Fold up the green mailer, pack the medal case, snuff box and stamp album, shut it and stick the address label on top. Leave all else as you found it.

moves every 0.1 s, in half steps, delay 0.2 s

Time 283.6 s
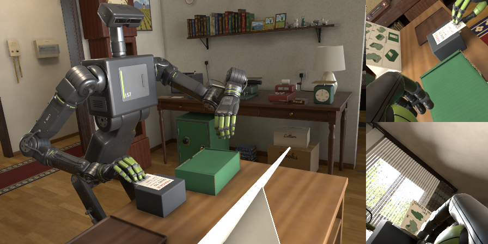C514 R463601476576537446530407479000t515539624i521551625m503552625r487551621l472549610e351585530 L536581515498600500547501588026t515474624i521433625m504432625r487433622l473430609e536565601

R498492506e491470444
R492476510e483474478
R488458514
R482446516
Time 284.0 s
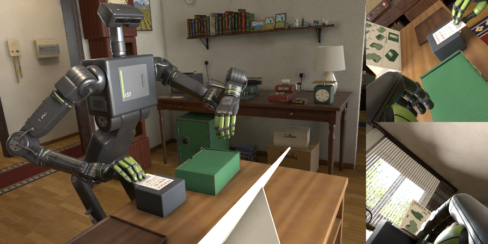C514 R463601476576537446530407479000t515539624i521551625m504551625r487551621l472549610e349578515 L536581515498600500547501588026t515474624i521433625m504432625r487433622l473430609e536565601

R486436514
R492428510
R526436506500496500500
R568452503500492500500e541548495
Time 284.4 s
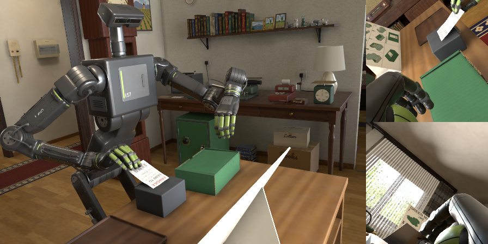C514 R460590478576538447531407478000t515539624i521551625m504550625r488550621l472549610e344573516 L536581515498600500547501588026t515474624i521433625m504432625r487433622l473430609e536565601

R594468504498492499500e572576489
R603478508498490499500
R604486515501490498500
R604490526501492498500
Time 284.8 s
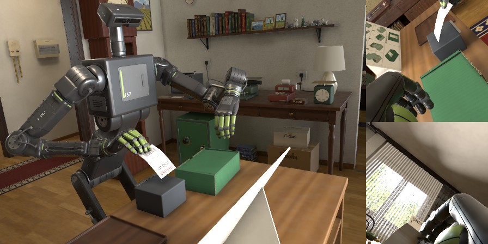C514 R472578479578538450532407479000t515539624i521551625m504550625r488550621l472549610e351581516 L536581515498600500547501588026t515474624i521433625m504432625r487433622l473430609e536565601

R596498545
R584506563
R573516578500498500500e579542535
R567522584e572538552
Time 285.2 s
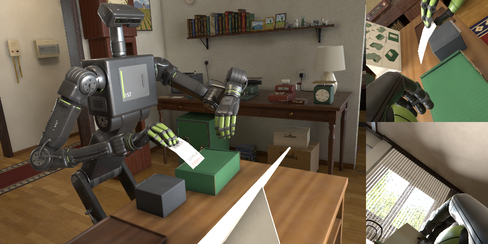C514 R495576484580537454532407481000t515539624i521551625m504550625r488550621l472549610e373595512 L536581515498600500547501588026t515474624i521433625m504432625r487433622l473430609e536565601

R555524577e558528553
R540524565
R523518542
R508508516
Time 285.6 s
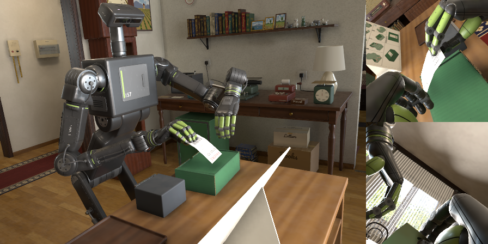C514 R509579500581537454532407481000t515539624i521551625m504550625r488550621l472549610e388603522 L536581515498600500547501588026t515474624i521433625m504432625r487433622l473430609e536565601

hold
Rt499508497i499494498
hold
hold
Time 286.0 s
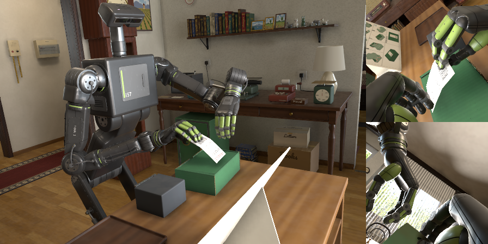C514 R513581506581537454532407481000t515539624i521551625m504550625r488550621l472549610e391604526 L537581515498600500547501588026t515474624i521433625m504432625r487433622l473430609e536565601

hold
R498504499
hold
hold
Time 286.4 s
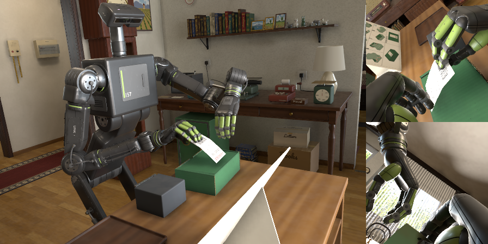C514 R513581506581537454532407481000t515539624i520551625m504550625r488550621l472549610e391604526 L537581515498600500547501588026t515474624i521433625m504432625r487433622l473430609e536565601

R498522499493492506500
R498540499489486511500 L495502496
R495546502494490510500 L483506473
R491542507500496511500 L469512450
